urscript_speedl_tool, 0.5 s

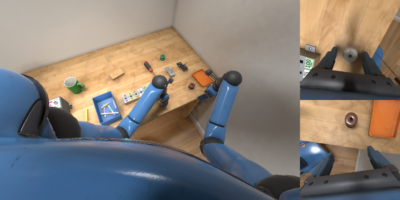R 342 680 393, -12 96 24, 71 -8 70, 94. L 73 724 362, 12 99 7, 59 -1 -81, 70. Camera 757, 0 89 45, 100 0 0

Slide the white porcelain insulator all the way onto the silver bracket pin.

speedl(in_tool([0.000, 0.000, 0.000, 0.00, 0.00, 0.00]), a=5) # right
rq_move(0) # right
speedl(in_tool([-0.001, 0.001, 0.016, 0.00, 0.00, 0.00]), a=5) # left
rq_move(84) # left
